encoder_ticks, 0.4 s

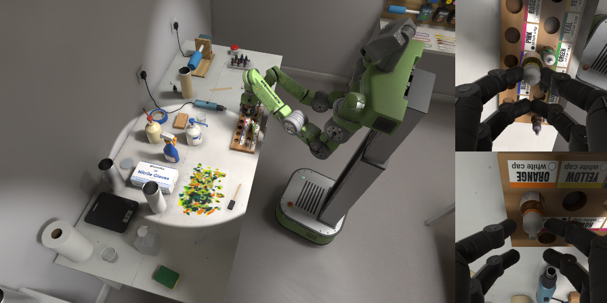R joints -10 -1 50 68 144 118 43, 597 -92 73, 34 12 -93, -32 95 1, 28, tips 18 -22 147, 18 22 147, -18 20 146, -18 -21 146. L joints -15 11 73 32 66 -155 103, 559 69 153, 0 0 -100, -93 -37 0, 12, tips 18 14 146, 18 -14 147, -18 -6 144, -18 6 144. Torso joints 628. Base. Camera 124 1081 1328, 28 -50 -82, -87 -50 1
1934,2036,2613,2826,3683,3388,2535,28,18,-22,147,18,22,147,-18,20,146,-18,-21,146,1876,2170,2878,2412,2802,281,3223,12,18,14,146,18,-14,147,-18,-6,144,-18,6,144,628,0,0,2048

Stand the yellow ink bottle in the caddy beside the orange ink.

1940,2047,2655,2815,3648,3453,2495,28,18,-22,147,18,22,147,-18,22,147,-18,-22,147,1873,2173,2876,2411,2801,283,3224,0,18,4,142,16,0,141,-18,-1,141,-18,2,141,628,0,0,2048
